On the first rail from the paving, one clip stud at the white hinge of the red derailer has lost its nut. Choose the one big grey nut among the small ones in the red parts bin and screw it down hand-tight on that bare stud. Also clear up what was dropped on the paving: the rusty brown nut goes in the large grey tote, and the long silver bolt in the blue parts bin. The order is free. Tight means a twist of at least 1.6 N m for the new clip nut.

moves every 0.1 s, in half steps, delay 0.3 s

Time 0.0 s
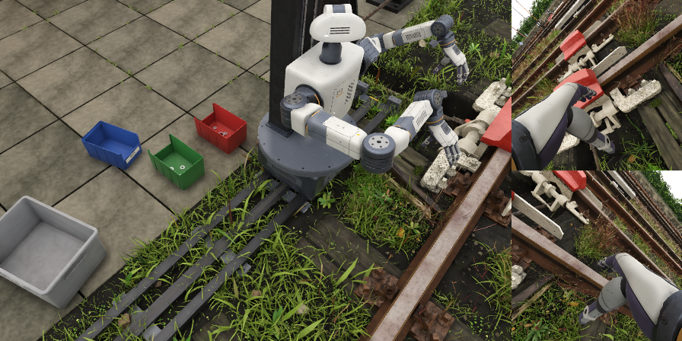C550 R668777509500600500576500435096t515488623i521606624m504606625r487607622l472604602e593729463 L707778620500600500424500565096t515512623i521394624m504394625r487393622l472396602e639778679

hold
R500506500 L500506500
R500518500e500518500 L500518500e500518500
R500536500e500536500 L500536500e500536500
R500550500e500548500 L500550500e498548500
R500552500e500548500 L500552500e496548500
R500550500e500546500 L500550500e498546500
R500544500e500544500 L500544500e500546500
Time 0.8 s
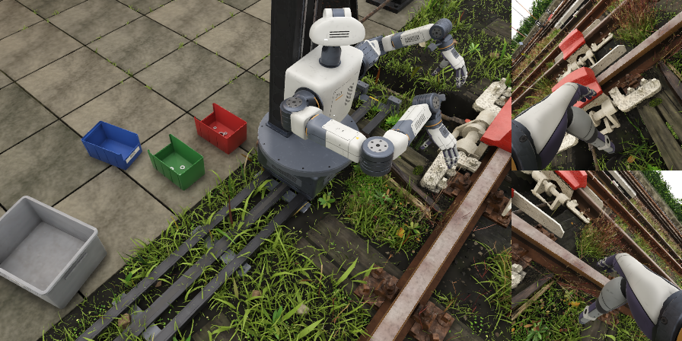C550 R668784509500600500576500435096t515488623i521606624m504606625r487607622l472604602e593735463 L707785620500600500424500565096t515512623i521394624m504394625r487393622l472396602e639784679

R500532500e500540500 L500532500e506540500
R500516500 L500516500e506524500
hold
hold
hold
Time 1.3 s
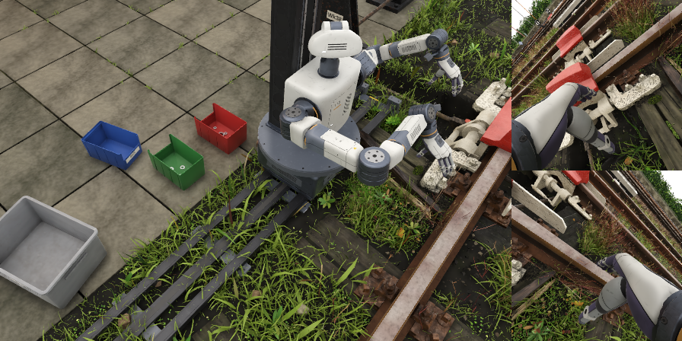C550 R668794509500600500576500435096t515488623i521606624m504606625r487607622l472604602e593746463 L707795620500600500424500565096t515512623i521394624m504394625r487393622l472396602e639794679

hold
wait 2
Li501500500r500507501l500501501
Li502500500m501500500r500533498l501518507
Lm502500500r502561474l505549500
Lr502554453l507562474
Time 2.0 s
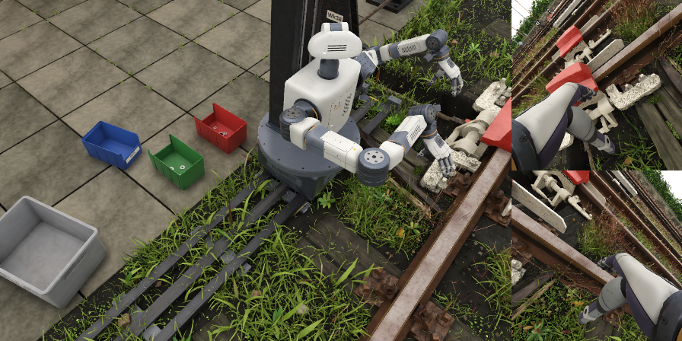C550 R668794509500600500576500435096t515488623i521606624m504606625r487607622l472604602e593746463 L707795620500600500424500565096t515512623i521394624m504394625r487395622l472396602e639794679

Li501500500r504529452l505542454
Ll503514460
Lr500501492l500499482
Lr500500495l501500493
L504504502500496500500t500490501i500514501m500511500
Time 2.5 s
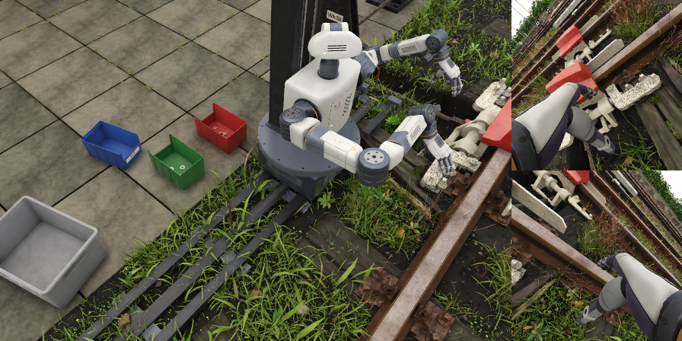C550 R668794509500600500576500435096t515488623i521606624m504606625r487607622l472604602e593746463 L707795620500600500424500565096t515512623i524395624m506394625r490460571l478461566e639794679

L514512507500490500500t500488501i500515501m500512500
L527524515500480500500t500486501i500513500m500512500
L539536520500472500500t500488500i500511500m500512500
L547542524500464500500t500487500i500512500m500512500
L551546526500462500500t500488500i500512500m500512500
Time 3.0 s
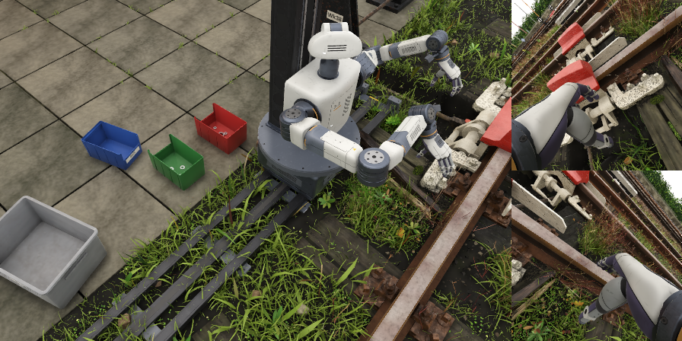C550 R668794509500600500576500435096t515488623i521606624m504606625r487607622l472604602e593746463 L710797622500600500419500559077t515500624i524410625m506406625r490460566l479461559e639794679

L551546528500462498500t500489500i500512500m500512500
L549546528500462498500t500490500i500505500m500511500
L549546528502462500500t500492500i500504500m500505500
L551544526502462500500t500498500m500504500
L551544526500460498500t500501500m500501500e518488497
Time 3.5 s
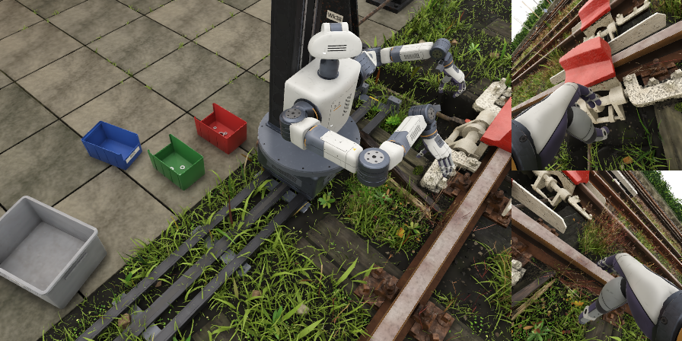C550 R668794509500600500576500435096t515488623i521606624m504606625r487607622l472604602e593746463 L723809629500600499405500530041t515482624i524427626m506425625r490460566l479461559e638796679

L549546526500460498500t500496499i500504499m500504499r500500499
L549546526500462500500t500498500i500501500m501501500
L549546528500462500500t500495499i500502499m500503499
L549544528502462498500t500501500i500498500m500499500
L549544526502462498500t500501500
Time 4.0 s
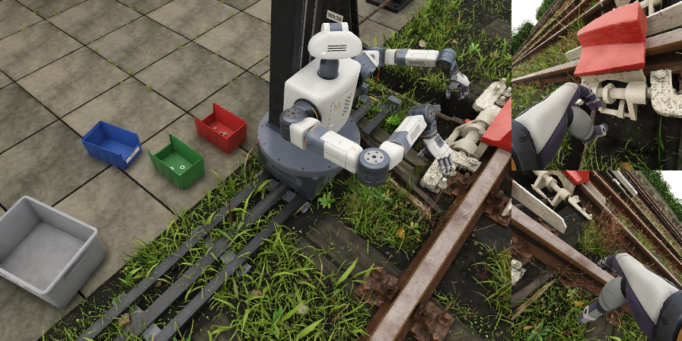C550 R668794509500600500576500435096t515488623i521606624m504606625r487607622l472604602e593746463 L736820636499600500400499495032t515477624i524430625m506430625r490460566l479461559e643793678

L545542522500466500500
L541538522500468500500
L533530519500474500500
L527522515500480498500e524486489
L518516509500486498500
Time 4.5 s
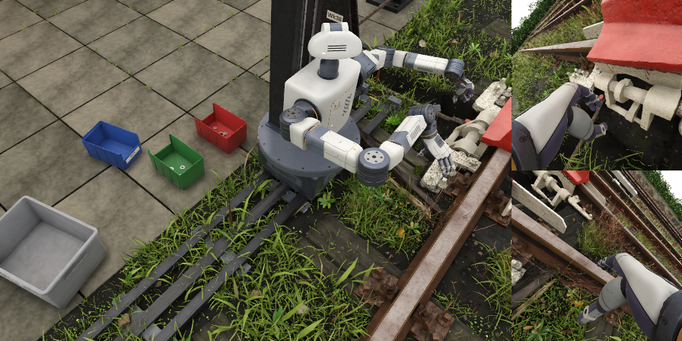C550 R668794509500600500576500435096t515488623i521606624m504606625r487607622l472604602e593746463 L748832642499600500407499464034t515477624i524429625m506429625r490460566l479461559e652790674

L510508506
hold
hold
hold
B500500502
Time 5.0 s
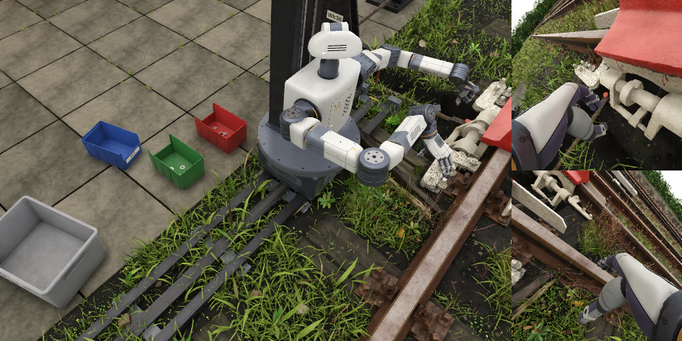C550 R668794509500600500576500435096t515488623i521606624m504606625r487607622l472604602e593746463 L752835645500600500411500454034t515477624i524429625m506429625r490460566l479461559e655788672

B500498509
B500496519
B500494530
B500492541
B499490550
B499488559
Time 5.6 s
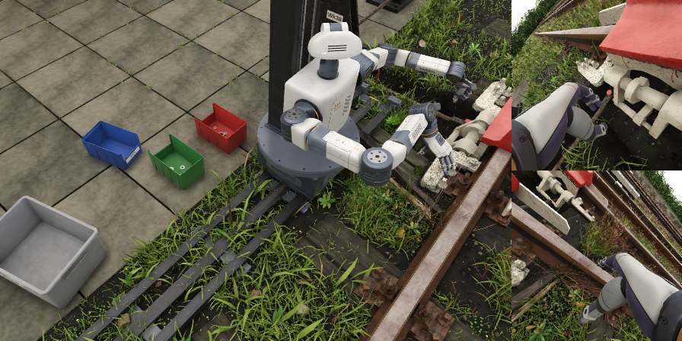C550 R670794514500600500580500439096t515488623i521606624m504606625r487607622l472604602e598746464 L747835653500600500413500450034t515477624i524429625m506429625r490460566l479461559e649788676

B499487565
B497486571
B496485576
B496484580
B495484581
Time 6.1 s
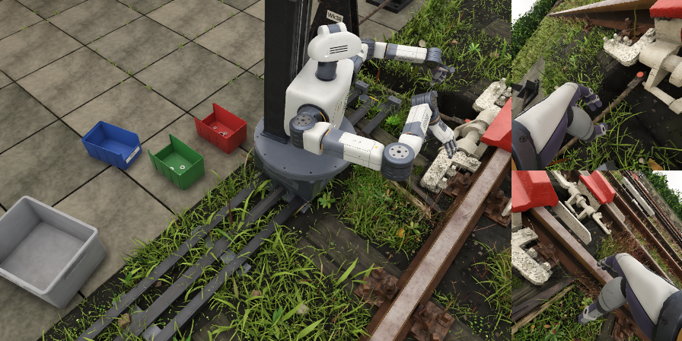C550 R677794536500600500591500458096t515488623i521606624m504606625r487607622l472604602e617746471 L722835689500600500426500432034t515477624i524429625m506429625r490460566l479461559e621788689

B493484582
B492485580
B492486577
B492487573
B492489567
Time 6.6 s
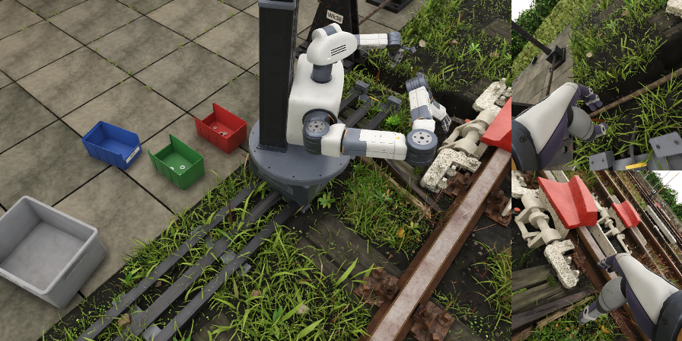C550 R676794567500600500599500487096t515488623i521606624m504606625r487607622l472604602e638746488 L674835727501600500450500414034t515477624i524429625m506429625r490460566l479461559e577788698

B493491559
L500500500500498502500 B494493551
B494494542
L500500500 B495496532
B497497522
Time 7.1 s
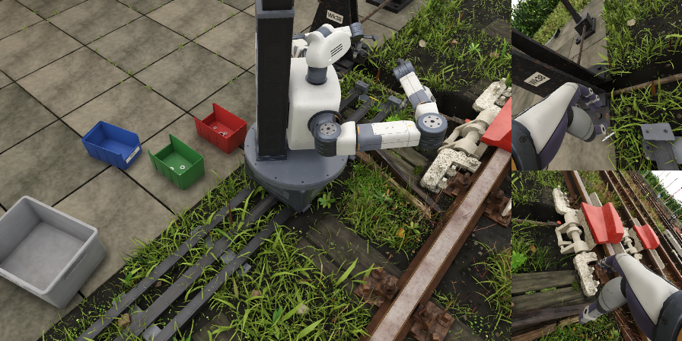C550 R668794593500600500599500511096t515488623i521606624m504606625r487607622l472604602e649746507 L628835747500600500472500404034t515477624i524429625m506429625r490460566l479461559e541788696

B499499511
hold
hold
hold
hold
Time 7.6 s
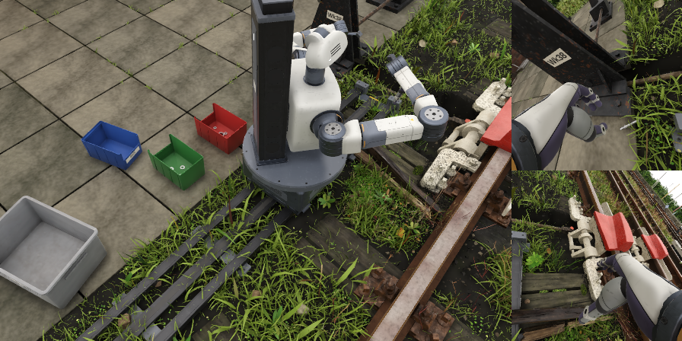C550 R664794600500600500598500518096t515488623i521606624m504606625r487607622l472604602e651746513 L613835751500600500479500402034t515477624i524429625m506429625r490460566l479461559e530788694

L502518500t500498500i500501500m500501500
L504540498t500496500i500504500m500504500
L504566496500502500500
L506578498t500500501i500501500m500501500
L504588498500502500500t500493498i500502499m500503499
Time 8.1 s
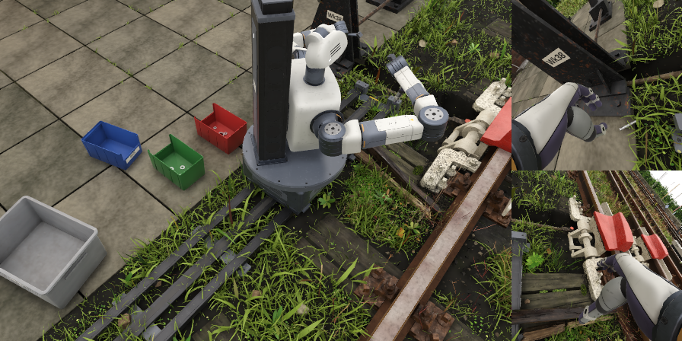C550 R664794600500600500598500518096t515488623i521606624m504606625r487607622l472604602e651746513 L613839751500600500479500402031t515476624i524430625m506430625r490460566l479461559e531789694

L504590498t500499500i500501500m500501500
L504590496t501492498i500503500m500504499
L504588496t501486496i499507499m500506498r500500497l500500498
L502578498t500503501i500498501m500499501r500500501l500500501
L500568500i500498501r500500501l500500501
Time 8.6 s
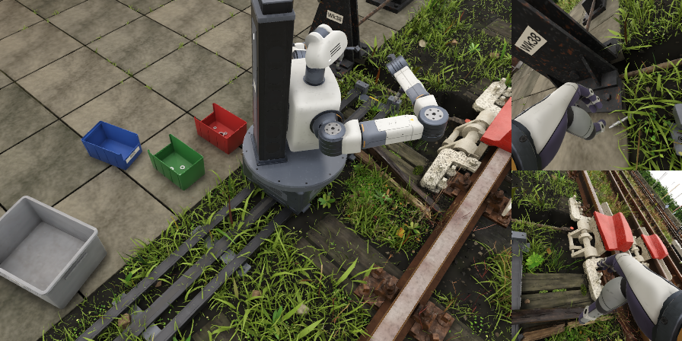C550 R664794600500600500598500518096t515488623i521606624m504606625r487607622l472604602e651746513 L615861750500600500478500403022t515471624i524433625m506434624r490460566l479461559e535799690

L500554500t499510503
L500540500
L500522500t500501500
hold
hold
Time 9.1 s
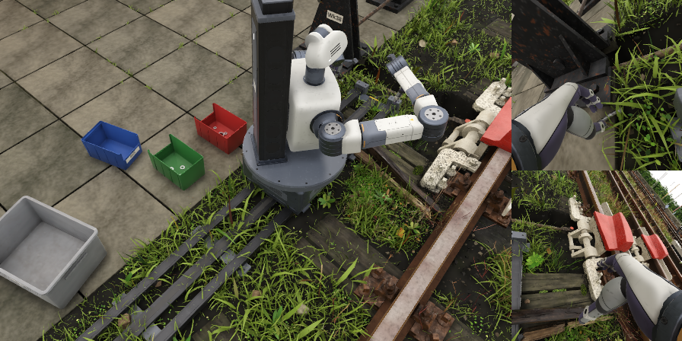C550 R664794600500600500598500518096t515488623i521606624m504606625r487607622l472604602e651746513 L615877750500600500478500403025t515473625i523433626m506433625r490460566l479461560e539808685

hold
L500510500
L502522498500502500500
L502526498
L502520500
L500514500
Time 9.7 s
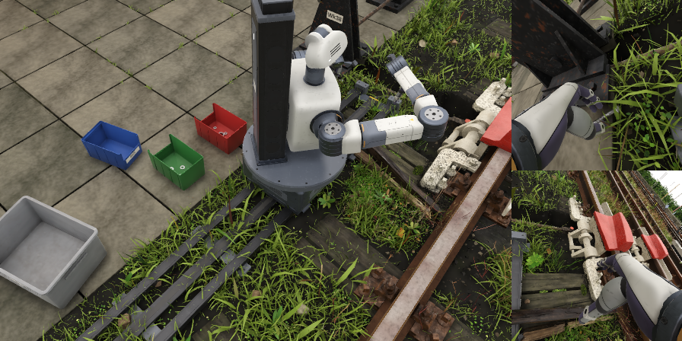C550 R664794600500600500598500518096t515488623i521606624m504606625r487607622l472604602e651746513 L615880750500600500477500403025t515473624i523433626m506433625r490460566l479461560e540809684

L500510500
hold
Li501498500
L500506498
Le500496504
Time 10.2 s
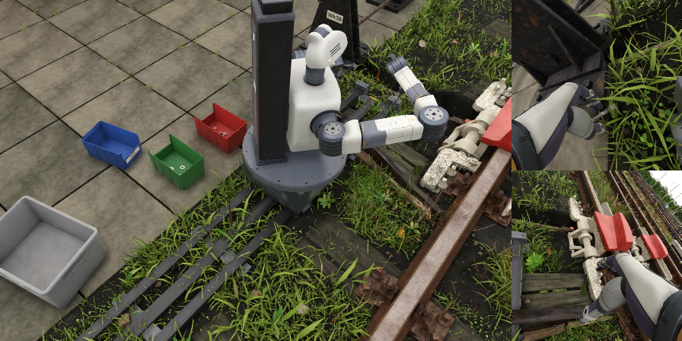C550 R664794600500600500598500518096t515488623i521606624m504606625r487607622l472604602e651746513 L615883750500600500477500403023t515473624i523435625m506435625r490460566l479461560e542810683

Li501497501m501498501
Lm501497501
L500504500i500496501
Lt500495500i500504500m500504500
hold
Lt500495500i500505500m500505500
Lt500496500i500505500m500505500
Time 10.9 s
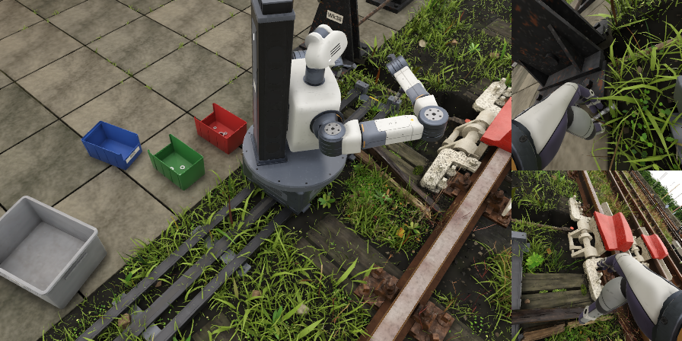C550 R664794600500600500598500518096t515488623i521606624m504606625r487607622l472604602e651746513 L615883750500600501477500403022t515472624i524435625m506435625r490460566l479461560e541810684

Lt500495500i500505500m500505500
Lt500495500i500505500m500505500
Lt500495500i500505500m500505500
Lt500499500i500506500m500501500
Lt500494498i499502499m500502499
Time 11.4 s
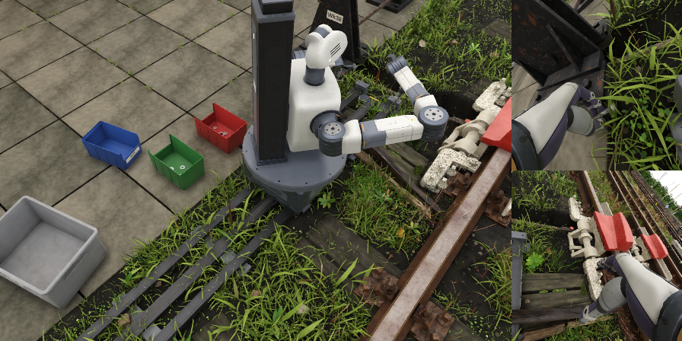C550 R664794600500600500598500518096t515488623i521606624m504606625r487607622l472604602e651746513 L615884750500600500477500403008t515466625i524443626m506443625r490460566l479461560e542810684

Lt501488495i498504497m500504497r500500497l501499498
Lt502483494i498506497m499506497
Lr500500497l501500497
Lt501486496i499507497r500500497l500500497
Lm500507497r500500497
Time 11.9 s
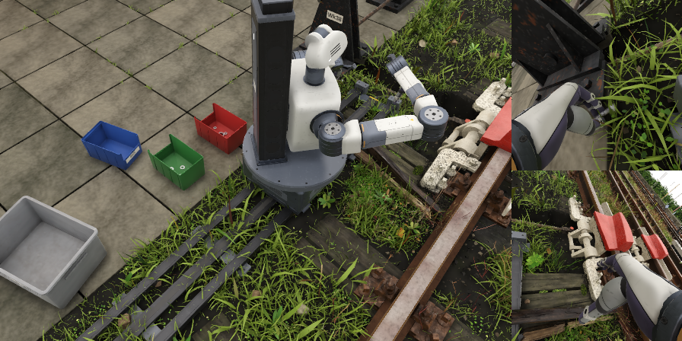C550 R664794600500600500598500518096t515488623i521606624m504606625r487607622l472604602e651746513 L615884750500600500477500403005t515464624i524444625m506444625r490460564l479461558e542810684

Lr500500497l500500498
Lr500500497l501499498
hold
Lr500499498l500499498
hold
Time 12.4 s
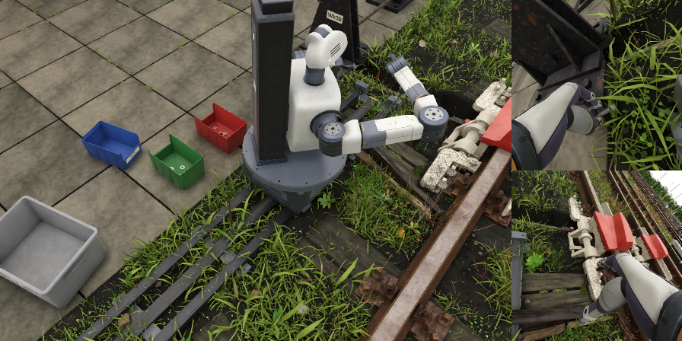C550 R664794600500600500598500518096t515488623i521606624m504606625r487607622l472604602e651746513 L615884750500600500477500403005t515464624i524444625m506444625r490460559l479460554e542810684

hold
L500494500r500499499l500499499
L500484500
L500470500
L500456500r499499499l500500499
L500436502
L500422500
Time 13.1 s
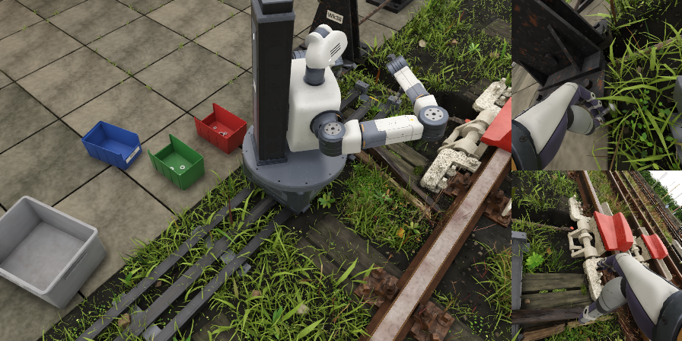C550 R664794600500600500598500518096t515488623i521606624m504606625r487607622l472604602e651746513 L615882750500600500477500403005t515464624i524444625m506444625r490459557l478458552e540809685

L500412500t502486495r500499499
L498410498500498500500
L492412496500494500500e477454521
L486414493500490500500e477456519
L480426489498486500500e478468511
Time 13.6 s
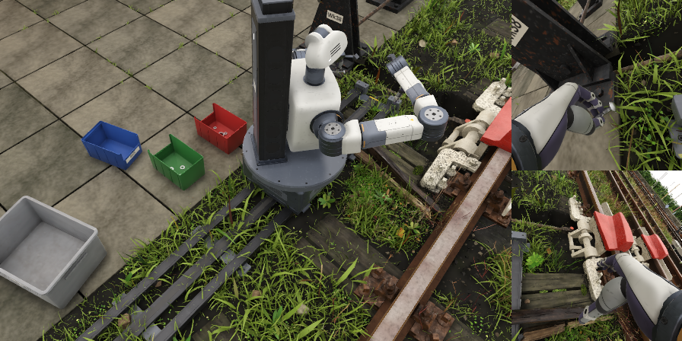C550 R664794600500600500598500518096t515488623i521606624m504606625r487607622l472604602e651746513 L615863750500600500477500403005t515464624i524444625m506444625r490458556l478459551e534800690

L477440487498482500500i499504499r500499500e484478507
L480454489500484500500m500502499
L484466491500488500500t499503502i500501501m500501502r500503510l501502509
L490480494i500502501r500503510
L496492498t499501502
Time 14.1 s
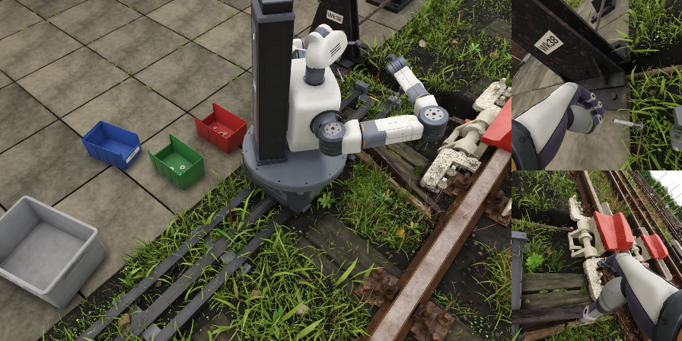C550 R664794600500600500598500518096t515488623i521606624m504606625r487607622l472604602e651746513 L611844747500600500488500401000t516456622i523448624m506449623r490457556l478459551e529792692

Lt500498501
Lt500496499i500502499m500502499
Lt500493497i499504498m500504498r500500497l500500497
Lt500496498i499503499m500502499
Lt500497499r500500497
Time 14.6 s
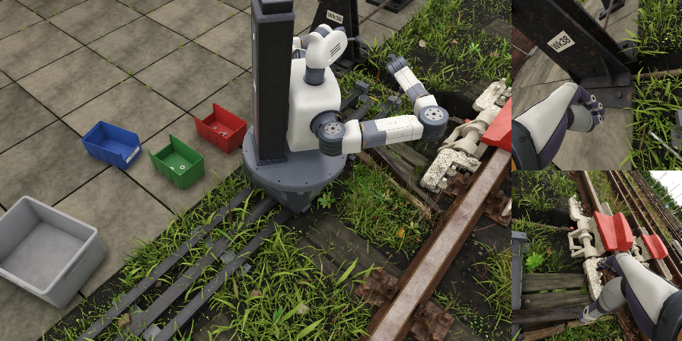C550 R664794600500600500598500518096t515488623i521606624m504606625r487607622l472604602e651746513 L609840746500600500492500400000t515459625i524449625m506449625r490460566l479461560e528792692

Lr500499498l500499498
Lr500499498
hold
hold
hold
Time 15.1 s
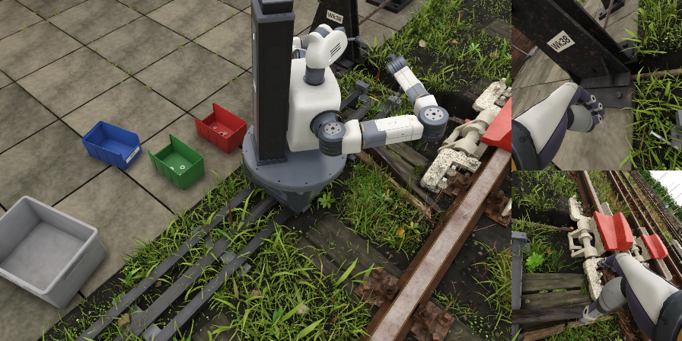C550 R664794600500600500598500518096t515488623i521606624m504606625r487607622l472604602e651746513 L609840746500600500492500400000t515459624i523449625m506450625r490459562l478460556e528792692

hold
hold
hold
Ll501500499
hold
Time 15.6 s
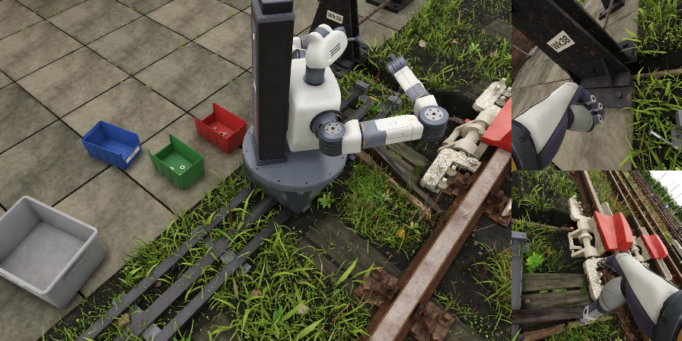C550 R664794600500600500598500518096t515488623i521606624m504606625r487607622l472604602e651746513 L609840746500600500492500400000t515459624i523449625m506450625r490459561l478460555e528792692

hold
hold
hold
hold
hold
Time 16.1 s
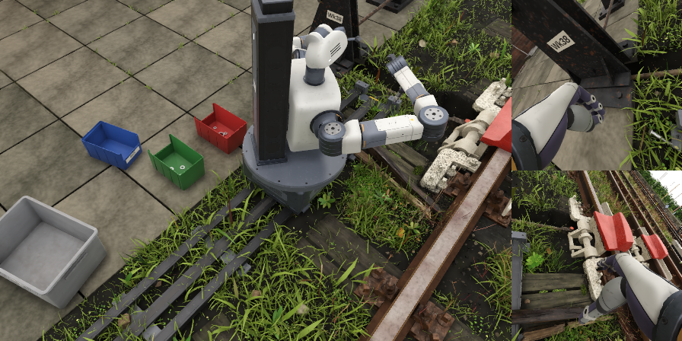C550 R664794600500600500598500518096t515488623i521606624m504606625r487607622l472604602e651746513 L609840746500600500492500400000t515459624i523449625m506450625r490459561l479460555e528792692

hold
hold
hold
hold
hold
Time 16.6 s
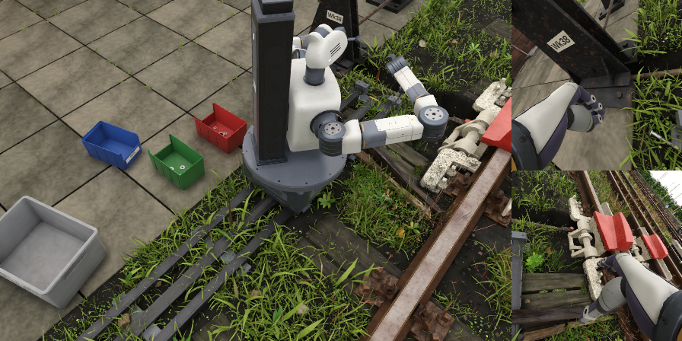C550 R664794600500600500598500518096t515488623i521606624m504606625r487607622l472604602e651746513 L609840746500600500492500400000t515459624i523449625m506450625r490459561l479460555e528792692

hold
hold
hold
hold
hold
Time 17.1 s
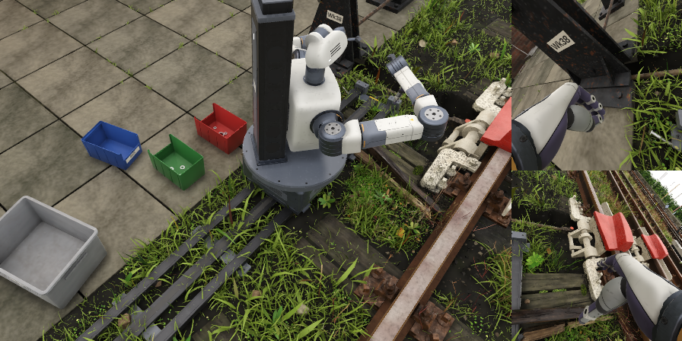C550 R664794600500600500598500518096t515488623i521606624m504606625r487607622l472604602e651746513 L609840746500600500492500400000t515459624i523449625m506450625r490459561l479460555e528792692

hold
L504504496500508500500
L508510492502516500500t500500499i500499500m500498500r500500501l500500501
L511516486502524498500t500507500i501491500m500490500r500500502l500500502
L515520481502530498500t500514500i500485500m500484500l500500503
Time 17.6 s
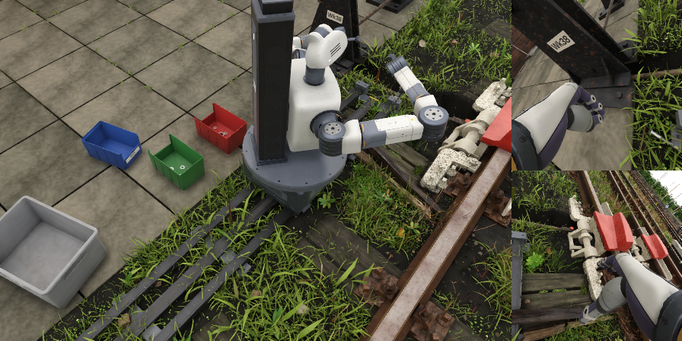C550 R664794600500600500598500518096t515488623i521606624m504606625r487607622l472604602e651746513 L609841746500600500492500400000t515459624i523449625m506450625r490459561l479460555e528792692

L517522479504534498500t500514501i500486500m500486500r500500502
L517524479504536498500i500491500r500500502l500500502
L517524479502536498500r500500502
L519524479502536496500r500500502l500501501
L517524481504536496500e488494498
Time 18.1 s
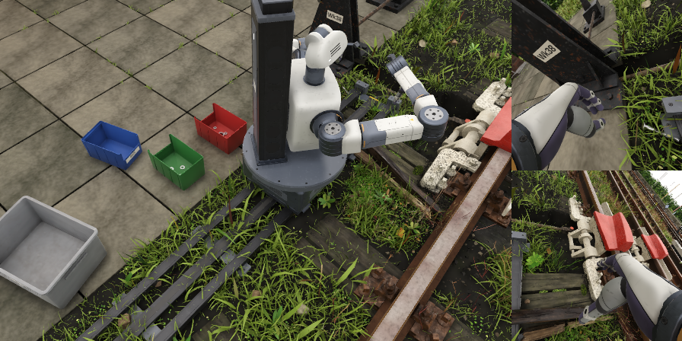C550 R664794600500600500598500518096t515488623i521606624m504606625r487607622l472604602e651746513 L613845742502600502467503406022t515472624i524435625m506435625r490459563l479460558e524794690

L517524479504536498500r500501501
L517522481504536498500l500501501
L517524479502536498500
L517526479502536498500
L517524481502534498500
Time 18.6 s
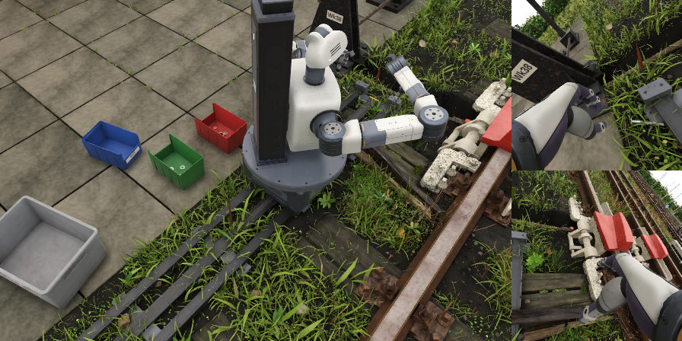C550 R664794600500600500598500518096t515488623i521606624m504606625r487607622l472604602e651746513 L618851737504600504439506421026t515474625i524433625m506433625r490460566l478461559e522792690

L517524481502536498500
L515526483502536498500
L515534483502530496500
L513544483502524496500
L511558486502514498500
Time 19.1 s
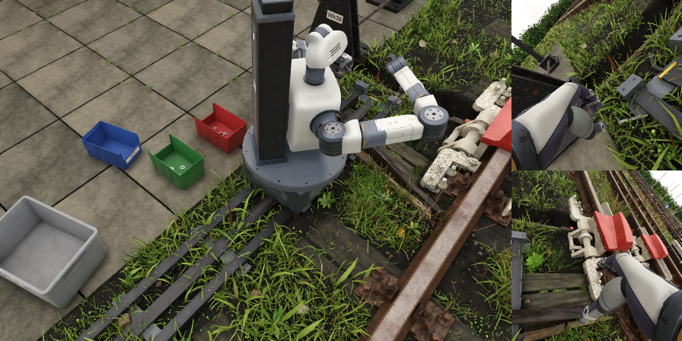C550 R664794600500600500598500518096t515488623i521606624m504606625r487607622l472604602e651746513 L622858732507600504417508445026t515474625i524433625m506433625r490460566l478461560e523788692

L510564490
L508560492
L506546494
L502526496
hold
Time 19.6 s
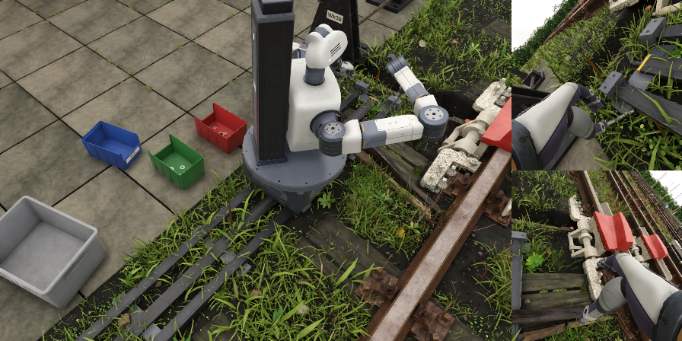C550 R664794600500600500598500518096t515488623i521606624m504606625r487607622l472604602e651746513 L625871728509599504410510458026t515474625i524433625m506433625r490460566l478461560e528794691

hold
hold
hold
L500514502
L502528502
L500534500
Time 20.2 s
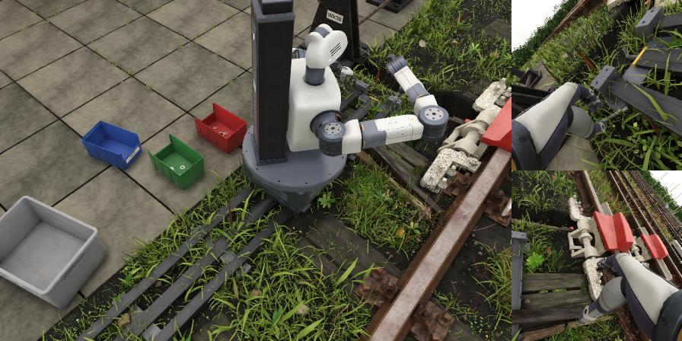C550 R664794600500600500598500518096t515488623i521606624m504606625r487607622l472604602e651746513 L626876728510599505410511458026t515474625i524433625m506433625r490460566l478461560e529797690

L500526500
L500522500
L502514500
L500506500
hold
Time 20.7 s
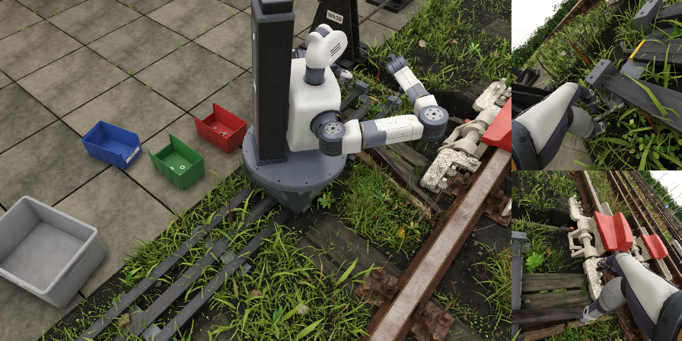C550 R664794600500600500598500518096t515488623i521606624m504606625r487607622l472604602e651746513 L626883728510599504410511458026t515474625i524433625m506433625r490460566l478461560e531801688

hold
Lt500494500i500504500m500504500
hold
Li500504500m500504500
Lt500492499i500504500m500504500
Lt500492499i500504500m500504500
Li500505500m500504500
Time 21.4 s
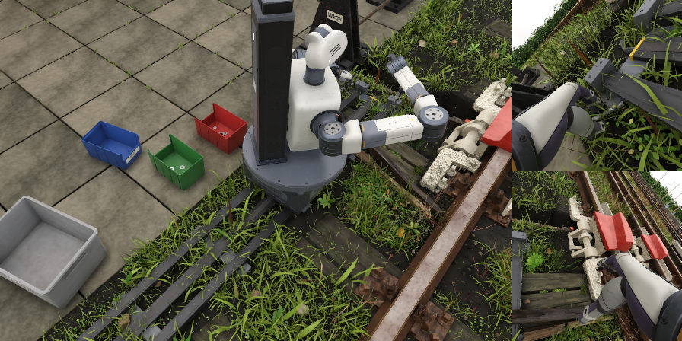C550 R664794600500600500598500518096t515488623i521606624m504606625r487607622l472604602e651746513 L626883728509599504410510458020t515472625i524437625m506437625r490460566l478461560e531801688

Lt500495500i500505500m500504500
Lt500495500i500505500m500504500
Lt499500500i500505500m500505500
Lt500494498i499502499m500502499
Lt501486495i498505498m500504497r500499498l501499498
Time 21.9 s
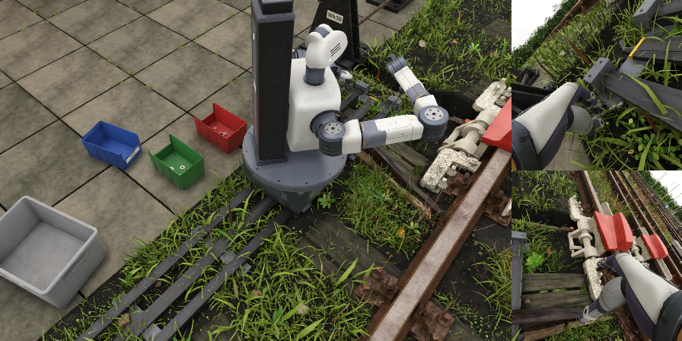C550 R664794600500600500598500518096t515488623i521606624m504606625r487607622l472604602e651746513 L626883728510599505410511458007t515465625i524443626m506442625r490460566l478461560e531801688

Lt502477491i498508496m500507495r500500497
Lt502478491i498510496m499509495r500500497l501499497
Lr500500497
Lm499510496r500500497l500500498
Li498511496r500500497l500500498
